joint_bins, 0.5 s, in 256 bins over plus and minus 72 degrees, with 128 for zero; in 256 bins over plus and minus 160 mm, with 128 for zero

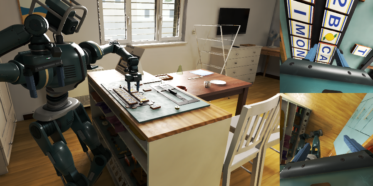R joints 158 78 -122 118 -61 114 -138, 301 -361 297, 0 0 -100, 0 -100 0, 110. L joints 58 96 -72 133 -97 77 -2, 285 373 39, 1 -1 -100, 65 76 -1, 55. Torso joints 406. Base. Camera 844 -829 522, -37 86 -36, 92 39 0

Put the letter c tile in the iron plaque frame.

128 128 128 128 128 128 128 255 127 127 127 127 126 126 128 114 128 128 128 128
